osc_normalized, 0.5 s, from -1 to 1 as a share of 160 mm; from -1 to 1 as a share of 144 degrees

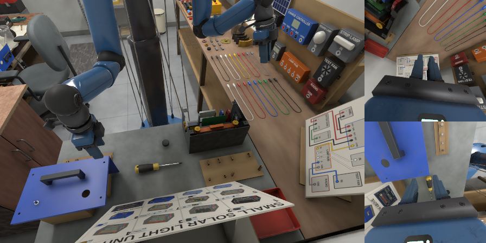R 390 -450 214, 0 0 -100, -91 41 0, 40. L 455 282 317, 37 6 -93, -17 99 0, 16. Base. Camera 811 -401 726, -53 37 -76, 58 81 -1

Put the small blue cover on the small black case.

[-0.008, -0.716, 0.041, 0.000, 0.000, 0.000, 0.15, 0.000, 0.000, 0.000, 0.000, 0.000, 0.000, 0.67, 0.000, 0.000, 0.000]
